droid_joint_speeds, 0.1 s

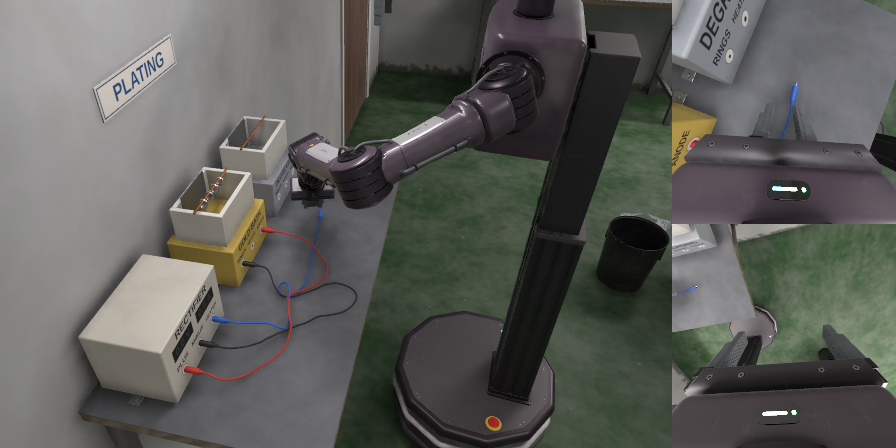R joints -18 140 21 93 -82 46 114, 462 -391 446, 0 0 -100, 0 -100 0, 110. L joints 68 44 -94 93 -43 -4 64, 519 83 79, 19 -46 -87, -92 -39 0, 28. Torso joints 806. Base. Camera 80 1158 925, 26 -74 -62, -95 -32 -1

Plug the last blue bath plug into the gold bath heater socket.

[0.00, -0.01, 0.00, 0.02, 0.01, -0.01, 0.01, 0.00, 0.04, -0.35, -0.05, -0.21, -0.06, 0.09, -0.15, 0.74, 0.005, 0.000, 0.000, 0.00]
